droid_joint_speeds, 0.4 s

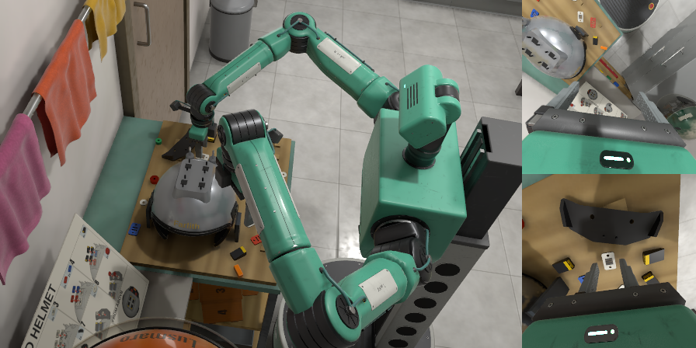R joints 102 38 -113 92 -80 74 -124, 634 -218 56, -1 0 -100, -10 -100 0, 40. L joints 138 48 -101 104 -52 106 -83, 462 239 416, -1 0 -100, -62 79 0, 110. Torso joints 503. Base. Camera 388 966 1350, 3 -66 -75, -98 -15 10

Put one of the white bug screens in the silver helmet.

[-0.06, 0.00, -0.02, 0.02, -0.05, -0.06, 0.02, 0.64, 0.00, 0.00, 0.00, 0.00, 0.00, 0.00, 0.00, 0.00, 0.000, 0.000, 0.000, 0.000]
